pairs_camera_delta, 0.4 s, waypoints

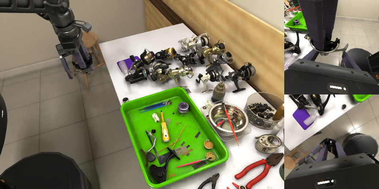R -247 -138 847, 11 60 80, 1 80 -60, 33. L -270 -100 889, 38 92 -4, -92 38 -6, 87. Camera 660, -8 -69 -72

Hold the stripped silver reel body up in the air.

R: position x=-1 y=+0 z=+1 rotation rx=+0.2 ry=-0.4 rz=+0.1 grip=+15 | L: position x=+0 y=+0 z=+0 rotation rx=-0.1 ry=+0.3 rz=+0.0 grip=-9
